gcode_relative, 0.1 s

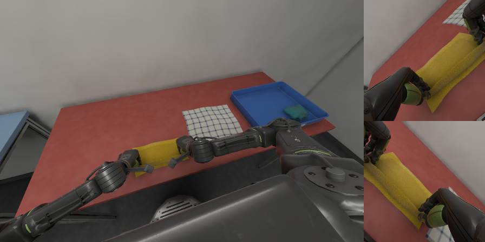R 341 -103 34, -1 1 -100, 98 19 -1, 0, tips 16 37 125, 22 52 126, 4 51 126, -12 47 122, -28 50 109. L 343 111 36, -1 1 -100, -99 16 2, 0, tips 16 -38 125, 22 -52 126, 4 -52 126, -12 -47 122, -28 -49 110. Base. Camera 94 -23 610, 60 -18 -78, -30 -96 0

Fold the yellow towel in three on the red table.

T1 G91 G1 X-1.5 Y0.3 Z-0.1 A0.0 B0.0 C0.0 S18.7
T1 M100 (thumb) -1.0 -15.0 2.0
T1 M100 (index) -0.1 14.1 1.0
T1 M100 (middle) -0.1 12.0 -0.1
T1 M100 (ring) -1.2 18.5 1.9
T1 M100 (little) 1.0 12.3 0.0
T2 G91 G1 X-1.5 Y0.3 Z0.5 A0.0 B0.0 C0.0 S18.2
T2 M100 (thumb) -0.2 16.0 2.0
T2 M100 (index) 0.5 -14.0 0.0
T2 M100 (middle) 0.9 -12.0 -0.2
T2 M100 (ring) -2.0 -17.5 2.2
T2 M100 (little) 1.1 -12.3 0.0
